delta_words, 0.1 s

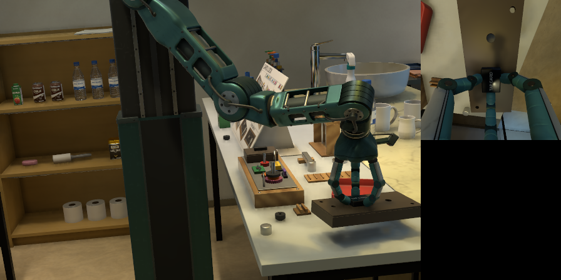R 290 461 1142, 0 100 0, -24 0 -97, 34, tips 0 -26 152, 24 14 152, -19 11 150. Base. Camera 1373, -2 26 97, 100 7 0

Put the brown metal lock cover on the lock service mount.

R left 16 up 9 near 26 tipaway 1 cw 15 close 15t500520491i473484485m520489489 B500500500
